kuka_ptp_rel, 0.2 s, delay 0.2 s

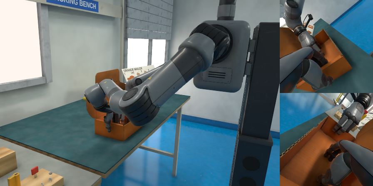R joints 49 48 -73 95 91 -41 -44, 512 -67 839, 0 0 -100, 6 100 0, 52, tips 17 12 124, 27 82 124, 6 80 124, -13 40 66. L joints 27 46 -43 102 82 -62 -51, 494 101 878, 0 -4 -100, -2 100 -4, 23, tips 17 -27 124, 25 -67 124, 6 -66 124, -13 -40 67. Torso joints 749. Base. Camera -16 931 1299, 39 -89 -24, -91 -41 4

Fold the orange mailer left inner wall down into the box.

R: GRIP(50.4)
L: GRIP(14.1)
L: SET_thumb({thumb_x 0.0, thumb_y -4.0, thumb_z 0.0})
L: SET_index({index_x 0.2, index_y 4.0, index_z 0.0})
L: SET_middle({middle_x 0.0, middle_y 4.8, middle_z 0.5})
